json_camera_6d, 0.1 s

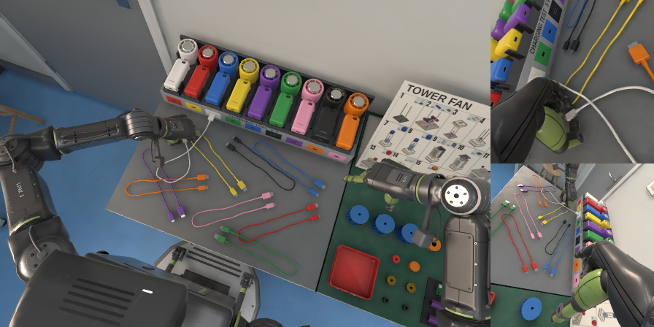R 288 69 749, -1 31 95, -80 -57 18, 72, tips 15 -12 123, 15 106 124, 6 44 75, -10 40 66, -21 39 60. L -195 -74 1025, -13 21 97, -93 30 -19, 11, tips 17 -29 106, 17 -66 107, 6 -44 74, -10 -40 66, -22 -39 60. Base. Camera 951, 1 -32 -95
{"right": {"position": [0.288, 0.069, 0.749], "rotation": [-0.600, 0.758, -0.255, -0.800, -0.573, 0.180], "gripper": 0.072, "thumb": [0.015, -0.012, 0.123], "index": [0.015, 0.106, 0.124], "middle": [0.006, 0.044, 0.075], "ring": [-0.010, 0.040, 0.066], "little": [-0.021, 0.039, 0.060]}, "left": {"position": [-0.195, -0.074, 1.025], "rotation": [0.334, 0.929, -0.158, -0.934, 0.304, -0.189], "gripper": 0.011, "thumb": [0.017, -0.029, 0.106], "index": [0.017, -0.066, 0.107], "middle": [0.006, -0.044, 0.074], "ring": [-0.010, -0.040, 0.066], "little": [-0.022, -0.039, 0.060]}, "base": [0.000, 0.000, 0.000]}

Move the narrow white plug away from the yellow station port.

{"right": {"position": [0.288, 0.069, 0.748], "rotation": [-0.600, 0.758, -0.255, -0.800, -0.573, 0.180], "gripper": 0.072, "thumb": [0.015, -0.012, 0.123], "index": [0.016, 0.106, 0.124], "middle": [0.006, 0.044, 0.075], "ring": [-0.010, 0.040, 0.066], "little": [-0.021, 0.039, 0.060]}, "left": {"position": [-0.196, -0.072, 1.032], "rotation": [0.334, 0.930, -0.151, -0.934, 0.305, -0.187], "gripper": 0.011, "thumb": [0.017, -0.028, 0.106], "index": [0.018, -0.066, 0.108], "middle": [0.007, -0.044, 0.074], "ring": [-0.010, -0.040, 0.066], "little": [-0.021, -0.039, 0.060]}, "base": [0.000, 0.000, 0.000]}
